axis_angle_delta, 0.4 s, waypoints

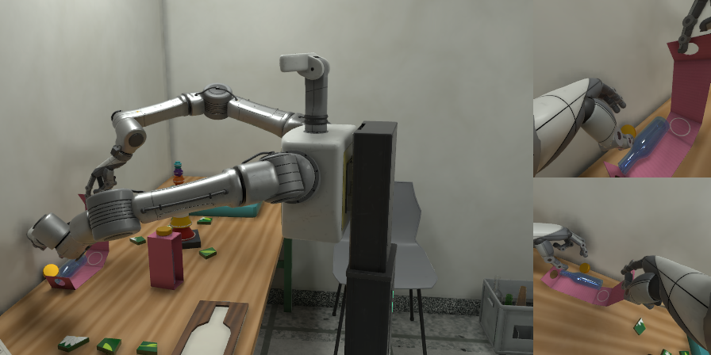R 733 22 1013, -10 7 -99, 99 -3 -10, 0, tips 27 85 102, 31 118 131, 5 44 70, -11 40 64. L 822 183 897, 17 -54 -83, -91 24 -34, 55, tips 13 -17 134, 25 -88 135, 7 -87 135, -11 -43 71. Base. Camera -230 1355 1494, 29 -92 -26, -95 -30 -1

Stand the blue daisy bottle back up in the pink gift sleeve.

right position: 0.0 0.0 0.0; thumb: 0.0 0.0 0.0; index: 0.0 0.1 0.0; middle: 0.0 0.0 -0.1; ring: 0.0 0.0 0.0
left position: 0.2 -7.2 -2.2; rotation: -0.04 0.55 0.83 28.7; gripper: 6.0; thumb: -0.1 0.4 0.0; index: 0.0 -0.1 0.0; middle: 0.0 -0.3 0.0; ring: 0.0 0.0 0.0
base: 0.0 0.0 0.0
